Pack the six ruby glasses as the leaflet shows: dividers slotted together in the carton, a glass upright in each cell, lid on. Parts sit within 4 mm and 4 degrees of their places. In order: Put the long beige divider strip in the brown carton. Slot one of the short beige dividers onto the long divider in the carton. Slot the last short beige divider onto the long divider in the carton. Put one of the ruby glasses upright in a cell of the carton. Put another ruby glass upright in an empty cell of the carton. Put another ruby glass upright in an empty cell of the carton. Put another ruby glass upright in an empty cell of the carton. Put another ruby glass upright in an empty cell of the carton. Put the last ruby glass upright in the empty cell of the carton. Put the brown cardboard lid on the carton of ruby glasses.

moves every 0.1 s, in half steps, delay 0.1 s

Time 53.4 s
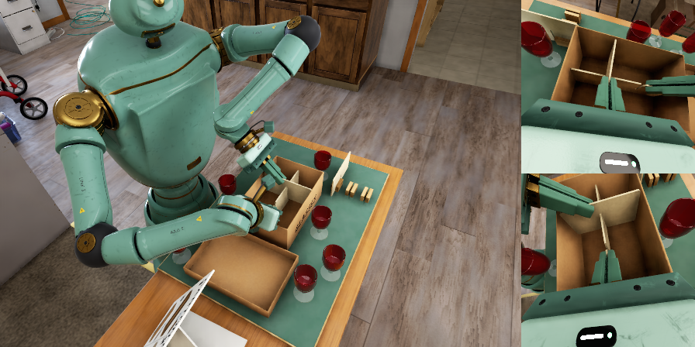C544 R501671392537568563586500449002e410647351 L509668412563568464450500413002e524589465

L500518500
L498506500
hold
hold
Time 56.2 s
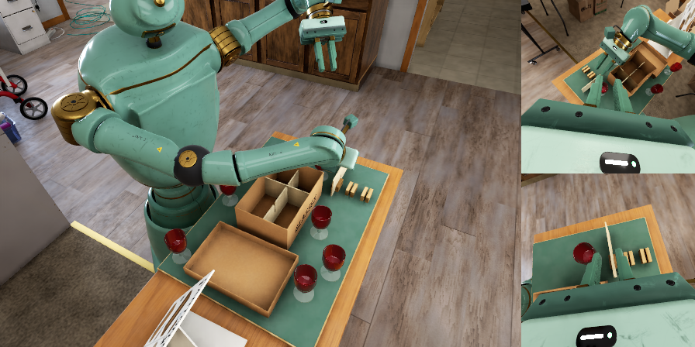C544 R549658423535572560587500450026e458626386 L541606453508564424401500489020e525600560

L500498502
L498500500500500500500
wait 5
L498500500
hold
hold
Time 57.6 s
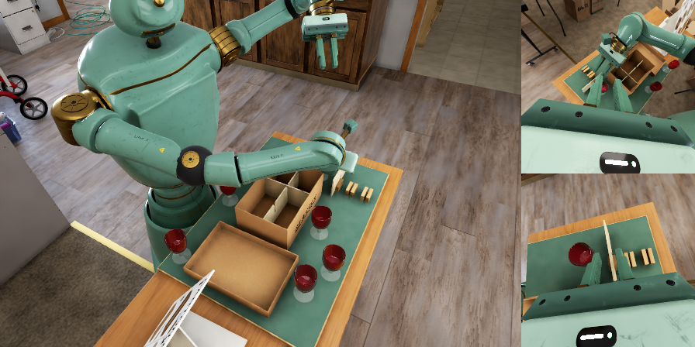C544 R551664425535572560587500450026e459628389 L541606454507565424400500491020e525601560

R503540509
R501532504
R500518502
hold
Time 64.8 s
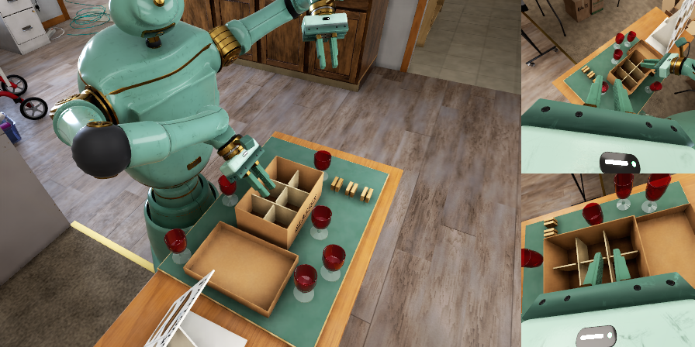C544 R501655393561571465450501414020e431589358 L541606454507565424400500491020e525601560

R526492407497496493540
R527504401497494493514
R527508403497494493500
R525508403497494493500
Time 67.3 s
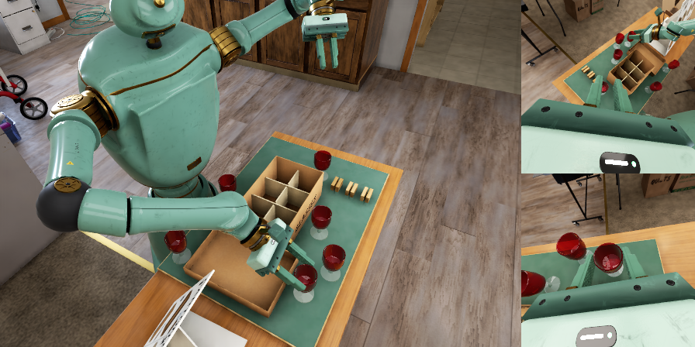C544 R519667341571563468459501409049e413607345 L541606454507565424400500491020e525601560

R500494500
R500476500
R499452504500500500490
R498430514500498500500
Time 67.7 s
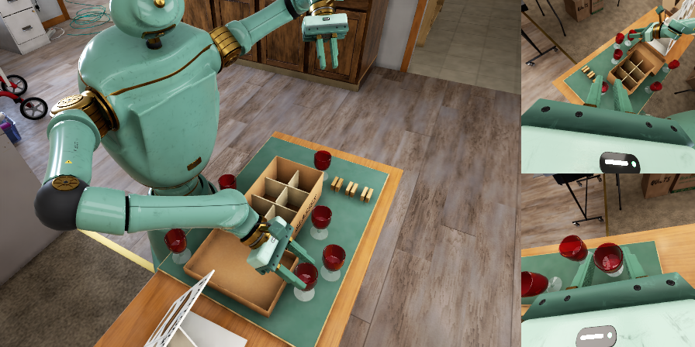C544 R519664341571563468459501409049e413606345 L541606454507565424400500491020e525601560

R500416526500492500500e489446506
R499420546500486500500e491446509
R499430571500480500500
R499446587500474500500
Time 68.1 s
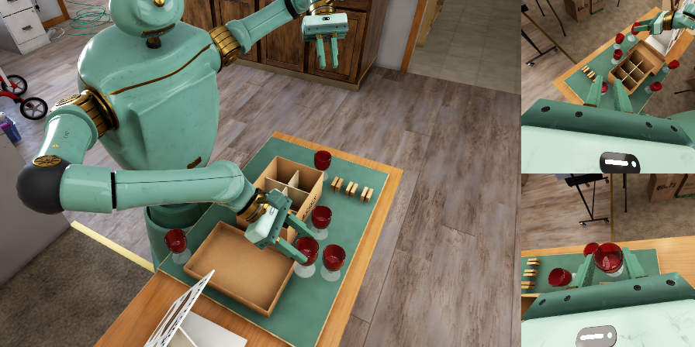C544 R519648349574562474466501406049e411596346 L541606454507565424400500491020e525601560

R499460597500470500500
R500472603500468500500e507480507
R498482607500466500500e512482512
R498490609502466500500e517486511
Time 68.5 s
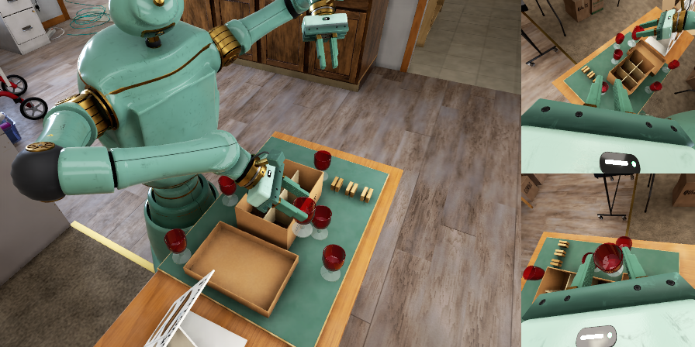C544 R519640370577562490488500401049e411590348 L541606454507565424400500491020e525601560

R498496607502466500500
R498494607500466500500
R494498606500468500500
R496496590502472500500
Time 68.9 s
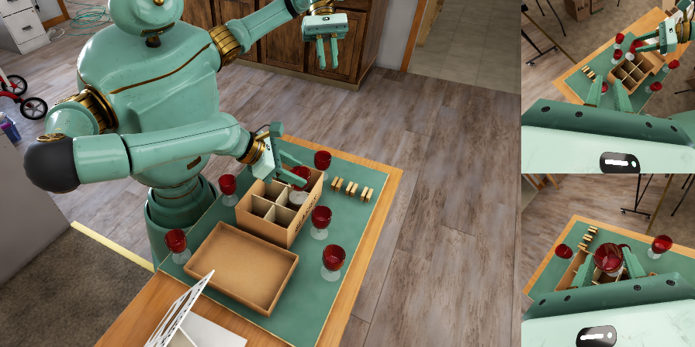C544 R519639394577563510513500401049e416588350 L541606454507565424400500491020e525600560

R497496570502478498500e520492513
R496498540500488498500e513492510
R498498514500496500500e504498503
hold
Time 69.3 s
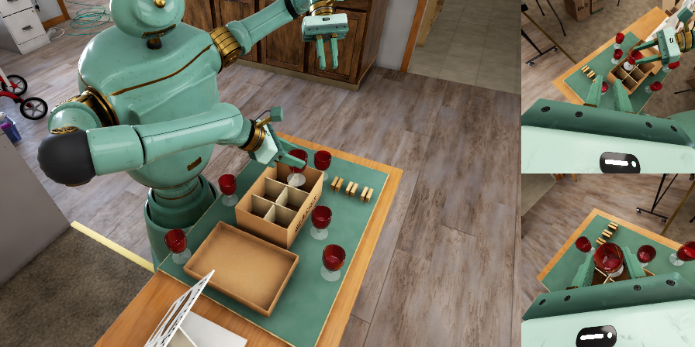C544 R518639406576562520525500403049e421587353 L541606454507565424400500491020e525601560

hold
R515512521
R532526539
R532540539
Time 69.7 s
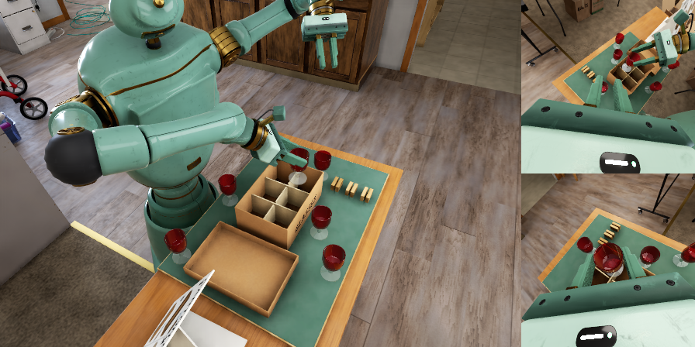C544 R521640409575563521526501403049e423588354 L541606454507565424400500491020e525601560

R522550530500500498500
R510558516e524544502
R501562504e514542498
R498560500
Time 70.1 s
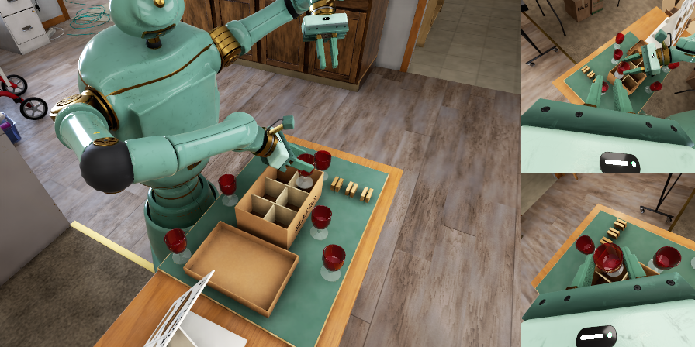C544 R525652414576562521526501403049e432596356 L541606454507565424400500491020e525601560

R498554500
R498542500
R498530500
R498526502
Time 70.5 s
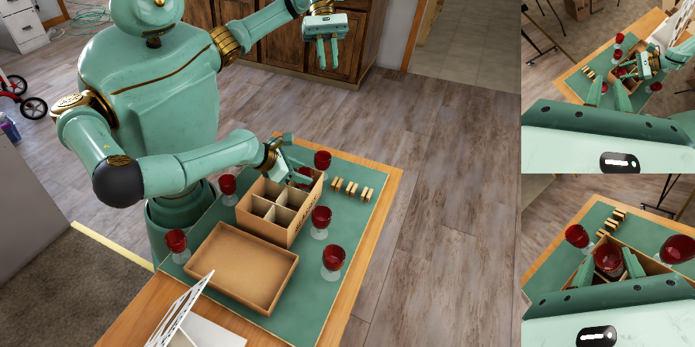C544 R525663414576562521525501403049e434605356 L541606454507565424400500491020e525601560

R498524502
R498514500
hold
hold
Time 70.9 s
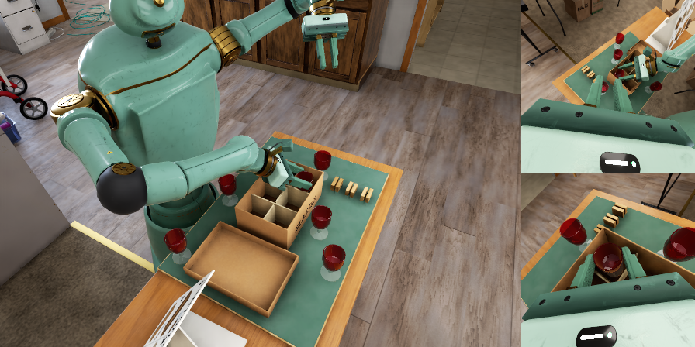C544 R525666414576562521526501403049e434610355 L541606454507565424400500491020e525601560

hold
R500502500500500500515
R500502500500500500504
R500494500
R500462500e499462504
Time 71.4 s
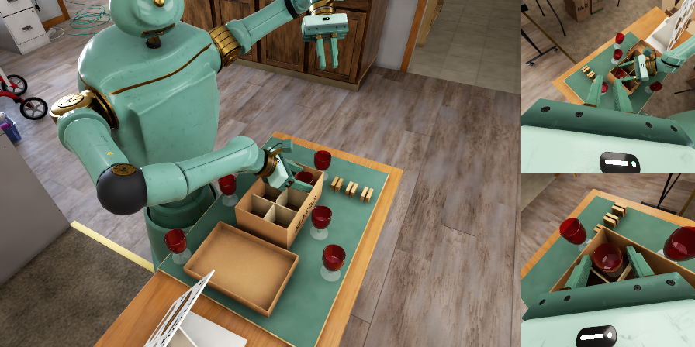C544 R525667414576562521526501403056e434610355 L541606454507565424400500491020e525601560

R501430496e495436505
R502422476498504500500
R504434448498508502513
R508464420500510500500
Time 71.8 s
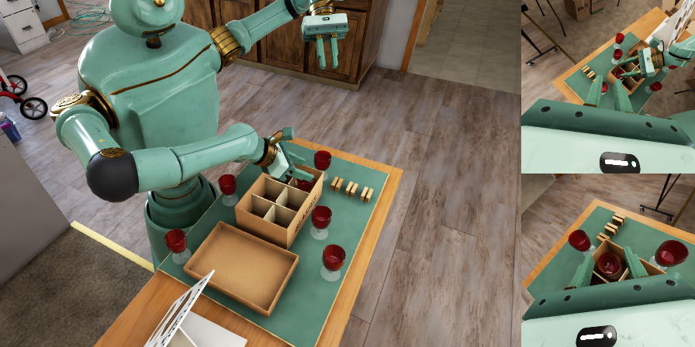C544 R526655412576562519524500403053e432600355 L541606454507565424400500491020e525601560

R511492403500512500500
R510508392500514500500e467498481
R510510392500514500500
R510512396500514500500
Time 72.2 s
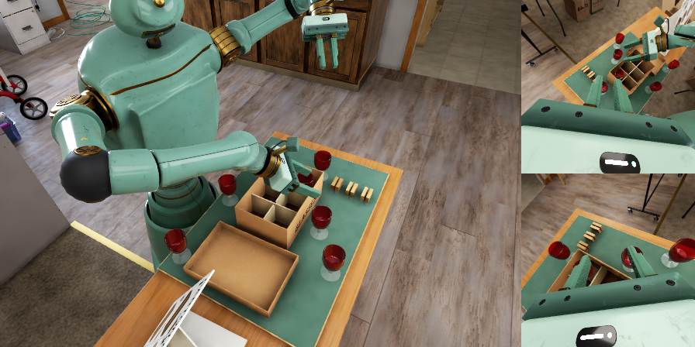C544 R527652392577562513516501401066e424596352 L541606454507565424400500491020e525601560

R510514394498514500500
R510512392498514500500
R509512398500512500500
R507510414500510500500e496502497
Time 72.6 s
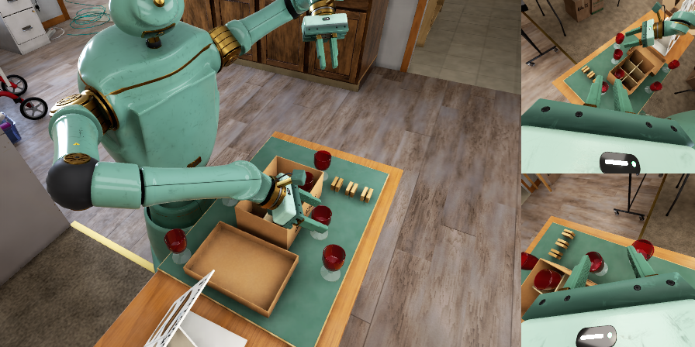C544 R530654369578562505506500400066e420598349 L541606454507565424400500491020e525601560

R506508432498510500500
R503502464
R500500490
hold
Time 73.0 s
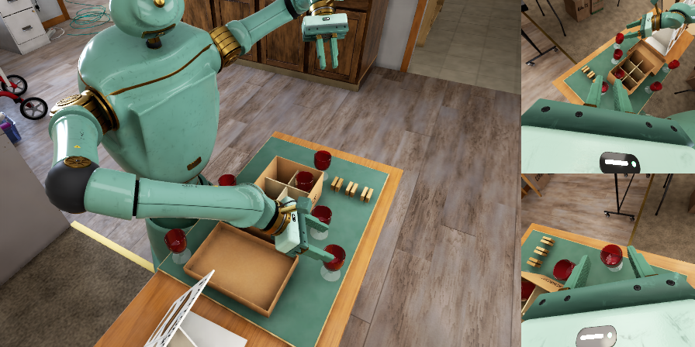C544 R531656355578562500500500400066e419599348 L541606454507565424400500491020e525601560

R500498500
hold
hold
R516520500502500502500
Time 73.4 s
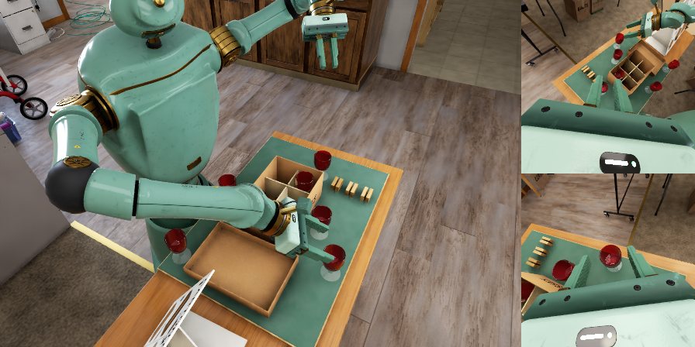C544 R531656354578562499499500400066e419599348 L541606454507565424400500491020e525601560

R532542501
R528550502500500502500
R514544500
R502526500
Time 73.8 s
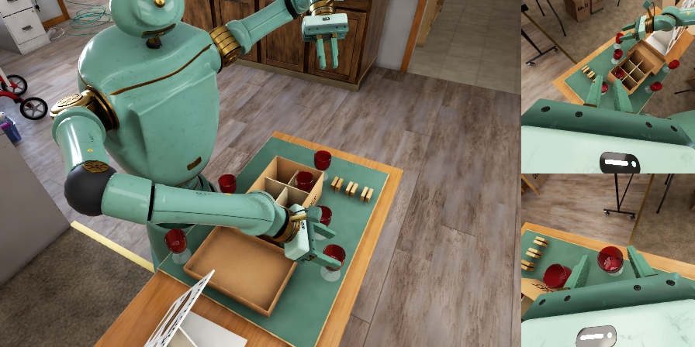C544 R536664354577563500500500400066e425604350 L541606454507565424400500491020e525601560

hold
hold
R500498500500500500475
hold
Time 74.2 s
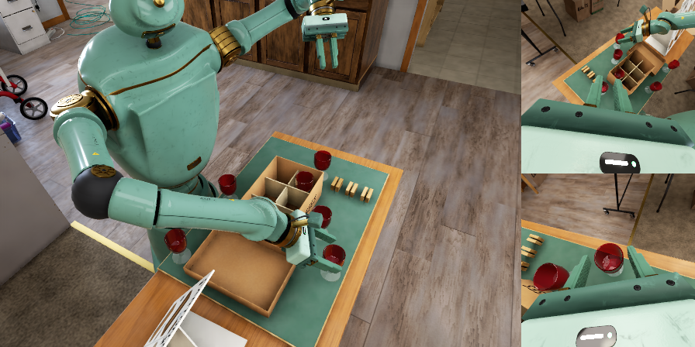C544 R536667354577563500499500400066e426606351 L541606454507565424400500491020e525601560

hold
hold
R500494500
R500474500
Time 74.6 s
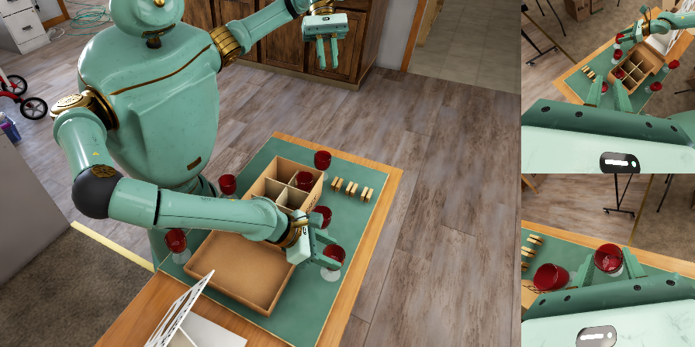C544 R536667354577563500499500400049e426606351 L541606454507565424400500491020e525601560

R498448502500500500490
R490424513500498500500
R482410526500496500500e474444498
R467416546500492500500e464436499
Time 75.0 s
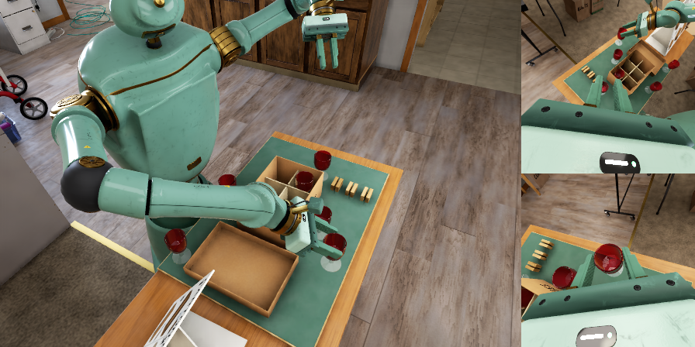C544 R535655356577563500500500400049e424601350 L541606454507565424400500491020e525601560

R454430564502488500500
R444446576502486500500
R439464584500486502500
R436476587500484500500
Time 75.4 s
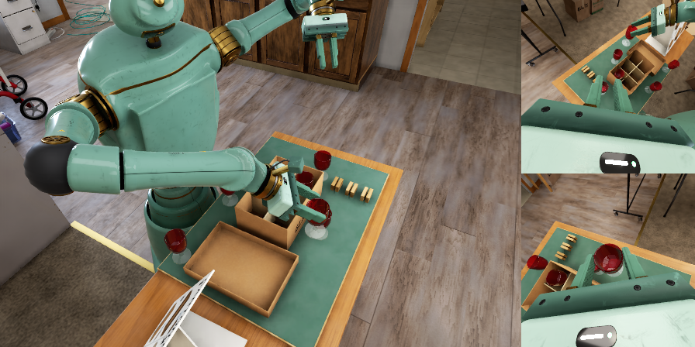C544 R525641370577563507509500400049e416589350 L541606454507565424400500491020e525601560

R436484589502484500500
R441492580502484500500e474484498
R452496565500488502500
R472498538500492502500
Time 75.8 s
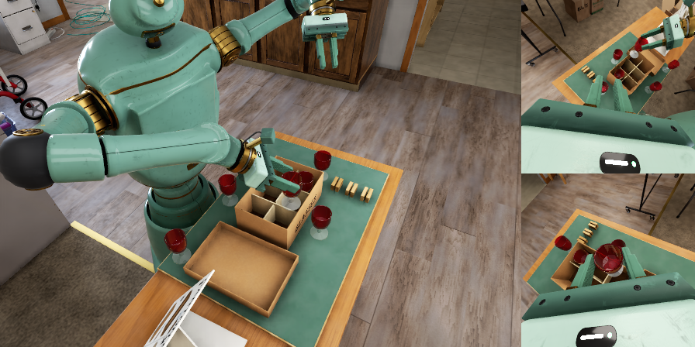C544 R513638388576563515519500402049e408585349 L541606454507565424400500491020e525601560

hold
R500502502
hold
R501500504500500498500
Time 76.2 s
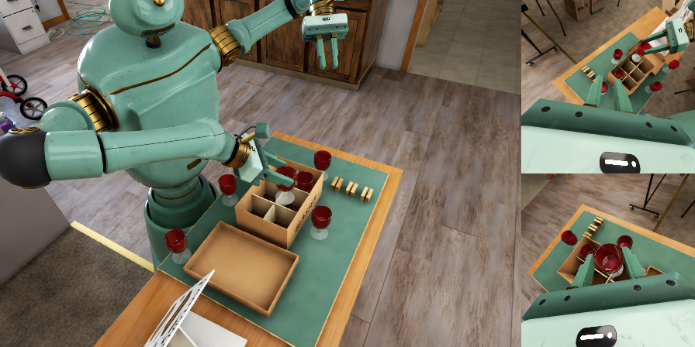C544 R511638391575564517522500402049e407584349 L541606454507565424400500491020e525601560

R513510522
R526526540502500498500
R528542539
R520552527
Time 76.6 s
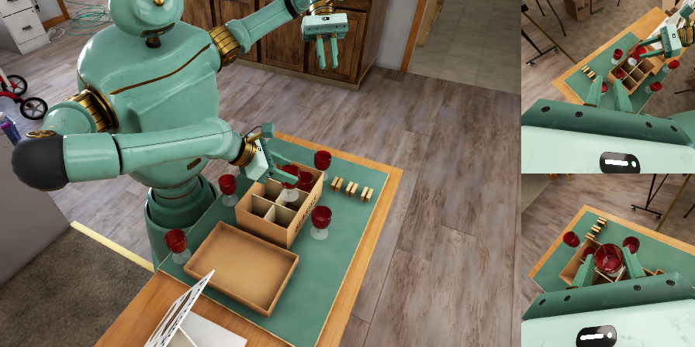C544 R515642396576563517522501402049e413586350 L541606454507565424400500491020e525601560

R508558513500500498500e525544496
R499562504e513544492
R498558502
R498552500
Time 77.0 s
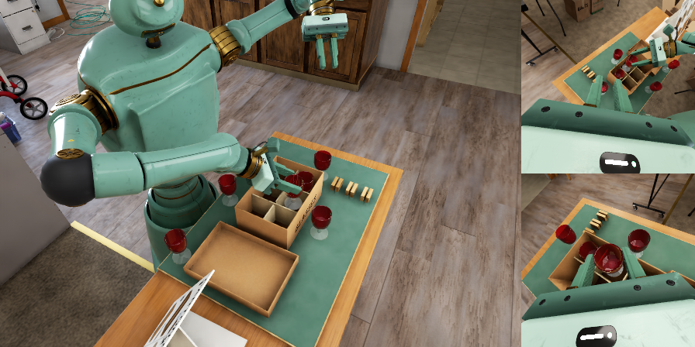C544 R516655399576563518522501402049e419596349 L541606454507565424400500491020e525601560

R498540500
R498530500
R498526502
R498524502
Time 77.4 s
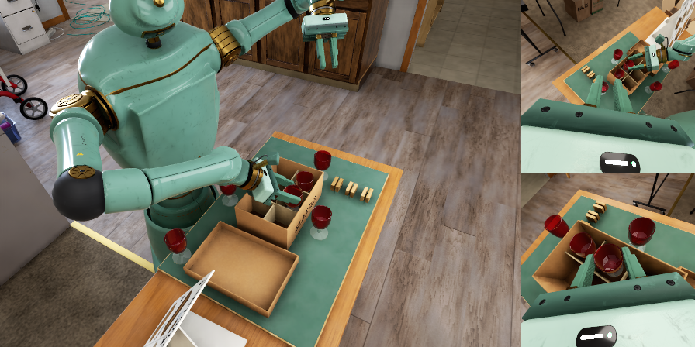C544 R516664399576562518522501402049e420604348 L541606454507565424400500491020e525601560

R498514500
hold
hold
hold
R500502500500500500515
